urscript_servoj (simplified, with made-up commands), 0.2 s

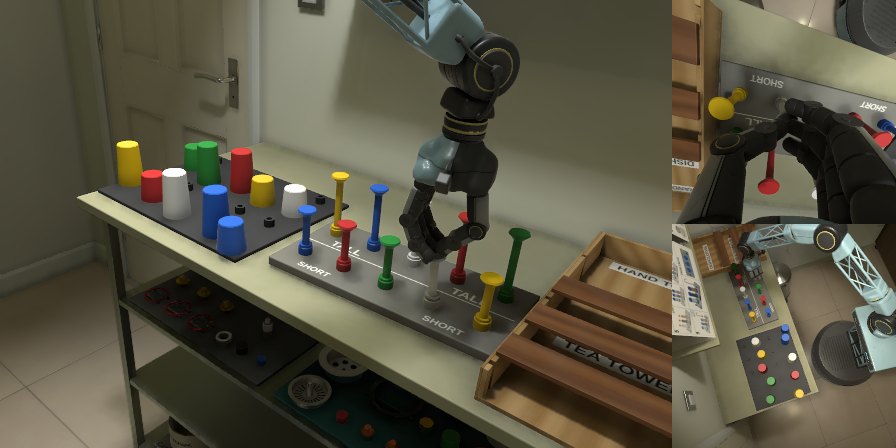R joints 55 56 23 73 -20 57 -138, 673 -531 135, 0 5 -100, -33 94 4, 0, tips 0 -6 172, 30 9 176, 0 12 176, -30 9 176. Torso joints 609. Camera -3 -940 540, 65 61 -44, 70 -71 6
servoj([0.9524, 0.9695, 0.4025, 1.2825, -0.3535, 0.9932, -2.4137])
rq_move(255)
set_thumb([0.000, -0.006, 0.172])
set_index([0.030, 0.009, 0.176])
set_middle([0.000, 0.012, 0.176])
set_ring([-0.030, 0.009, 0.176])
set_torso([0.609])

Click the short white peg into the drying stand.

servoj([0.9522, 0.9828, 0.4005, 1.2824, -0.3549, 0.9850, -2.4150])
set_thumb([0.000, -0.010, 0.174])
set_middle([0.000, 0.010, 0.177])
set_torso([0.608])
